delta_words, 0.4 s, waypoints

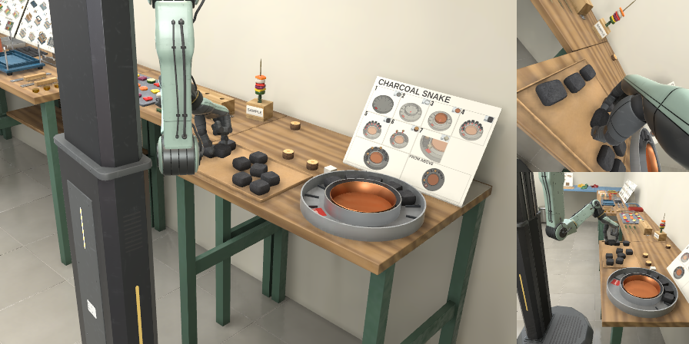R -107 754 1770, 27 94 -20, 59 0 80, 25, tips 20 25 149, 20 86 150, 8 53 81, -13 49 72. Base. Camera 836, 1 43 90, 100 -3 0

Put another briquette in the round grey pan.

R right 98 up 10 near 15 tipright 1 close 14t501515497i502486497m500501496r500501496 B500500500
